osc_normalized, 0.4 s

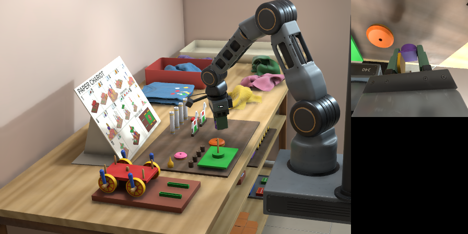R 403 -204 64, -7 -12 -99, 44 -89 8, 35. Base. Camera -94 1675 815, 31 -88 -35, -95 -32 -5

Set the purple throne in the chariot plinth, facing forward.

[0.300, 0.241, 0.084, -0.004, -0.114, -0.429, 0.33, 0.000, 0.000, 0.000]
